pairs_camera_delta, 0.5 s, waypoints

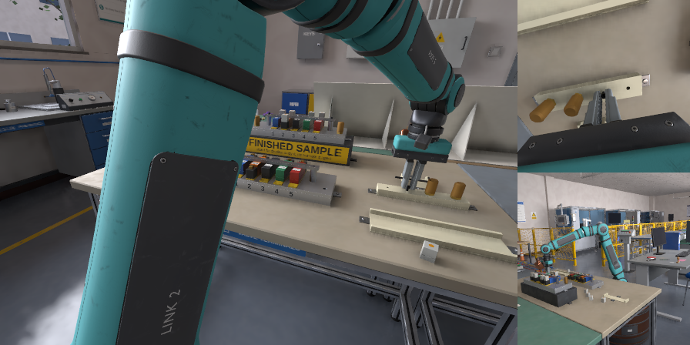R 392 29 616, -1 92 40, -93 -15 32, 8. Base. Camera 1107, 1 -92 -39

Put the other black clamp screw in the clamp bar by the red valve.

position x=-22 y=-74 z=-28 rotation rx=+0.0 ry=-14.1 rz=-6.4 grip=-8 | base forward=+0 left=+0 turn_left=+0.0
